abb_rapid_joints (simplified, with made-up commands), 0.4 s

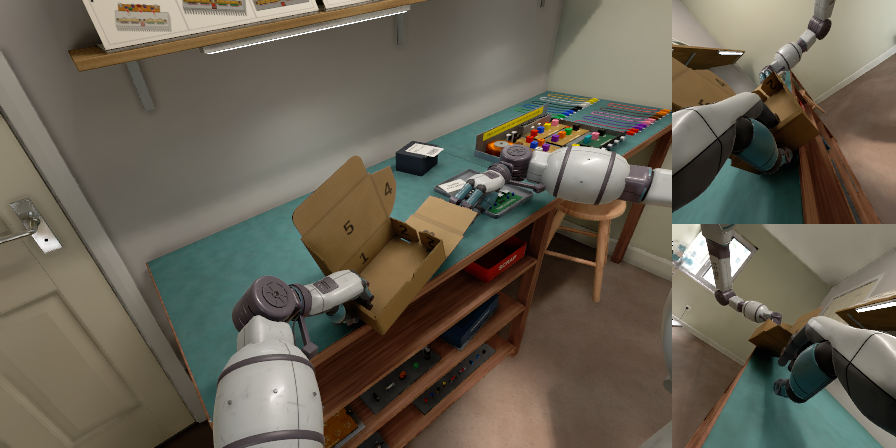R joints 57 47 -34 89 134 -69 -89, 668 -175 856, 4 71 -71, -6 71 71, 26, tips 21 35 153, 30 81 154, 6 81 154. L joints 45 48 -19 106 101 -68 -66, 623 208 825, 13 -37 -92, -7 92 -38, 3, tips 22 -48 152, 30 -71 154, 5 -71 151. Torso joints 423. Base. Camera 159 499 1431, 72 -42 -56, -57 -82 -11
T_ROB_R: MoveAbsJ [57.1,46.9,-33.6,88.9,133.9,-69.3,-88.7], v10, fine, tool0;
T_ROB_R: g_MoveTo 25.8;
T_ROB_R: Set_thumb [21.3,34.7,153.3];
T_ROB_R: Set_index [30.1,80.6,154.3];
T_ROB_R: Set_middle [5.6,81.1,154.2];
T_ROB_L: MoveAbsJ [45.0,48.1,-19.5,106.0,101.3,-67.9,-66.0], v10, fine, tool0;
T_ROB_L: g_MoveTo 2.8;
T_ROB_L: Set_thumb [22.2,-47.7,151.6];
T_ROB_L: Set_index [29.9,-71.1,153.7];
T_ROB_L: Set_middle [5.4,-70.7,151.3];
Set_torso [422.9];
Set_base [0.0,0.0,0.0];

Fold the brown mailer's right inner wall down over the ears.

T_ROB_R: MoveAbsJ [58.3,46.9,-35.3,91.3,131.7,-66.8,-86.8], v60, fine, tool0;
T_ROB_R: g_MoveTo 25.6;
T_ROB_R: Set_thumb [21.7,34.9,152.8];
T_ROB_R: Set_index [30.1,80.7,154.3];
T_ROB_R: Set_middle [5.6,81.2,154.2];
T_ROB_L: MoveAbsJ [54.0,49.4,-29.2,110.5,85.4,-72.9,-52.7], v100, fine, tool0;
T_ROB_L: g_MoveTo 0.0;
T_ROB_L: Set_thumb [23.9,-72.8,141.4];
T_ROB_L: Set_index [29.6,-53.4,146.5];
T_ROB_L: Set_middle [6.6,-57.1,142.8];
